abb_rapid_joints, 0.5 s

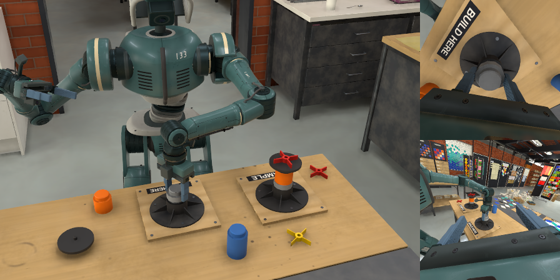R joints -18 47 59 127 -45 76 -60, 303 -312 340, 48 87 -7, 83 -43 36, 110. L joints 85 14 -91 84 -94 87 -160, 471 7 79, -1 0 -100, 78 63 0, 59. Torso joints 416. Base. Camera 1532 -49 921, -84 12 -53, 14 99 0
T_ROB_R: MoveAbsJ [-18.1,46.6,59.2,127.1,-45.1,76.0,-59.8], vmax, fine, tool0;
T_ROB_R: g_MoveTo 110.0;
T_ROB_L: MoveAbsJ [84.9,13.7,-91.3,84.3,-94.3,87.2,-160.1], vmax, fine, tool0;
T_ROB_L: g_MoveTo 58.8;
Set_torso [416.3];
Set_base [0.0,0.0,0.0];

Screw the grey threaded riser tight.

T_ROB_L: MoveAbsJ [83.7,13.6,-89.7,84.2,-95.6,88.5,-92.6], vmax, fine, tool0;
T_ROB_L: g_MoveTo 73.8;
Set_base [-0.1,0.0,0.0];
